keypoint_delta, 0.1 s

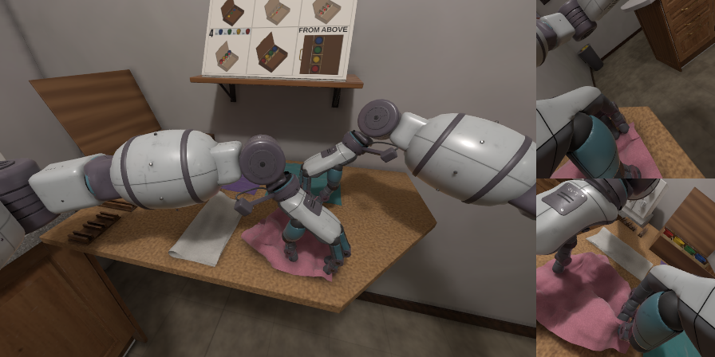R 135 363 475, 0 100 1, -99 0 14, 0, tips 22 52 151, 30 69 154, 6 66 153. L 94 398 307, 1 100 3, -95 0 31, 55, tips 21 -20 153, 30 -96 154, 6 -96 155. Base. Head 10 32. Camera 1327, 0 52 85, 100 0 0

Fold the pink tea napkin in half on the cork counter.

R500500500t501508497i499492497m500499500 L500504500504501499496501502t500499500i500500500m500500500 B500500500 E499500
